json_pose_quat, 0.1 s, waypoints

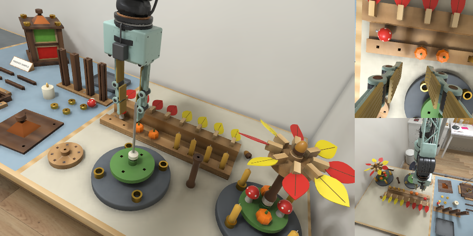R 786 81 119, -2 -1 -100, -1 -100 1, 48. Camera 303 -232 512, 77 26 -58, 42 -90 15
{"arm": {"position": [0.786, 0.081, 0.119], "rotation": [0.005, 1.000, -0.003, -0.008], "gripper": 0.048}}

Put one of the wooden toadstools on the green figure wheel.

{"arm": {"position": [0.834, 0.135, 0.104], "rotation": [0.000, 1.000, -0.001, -0.001]}}
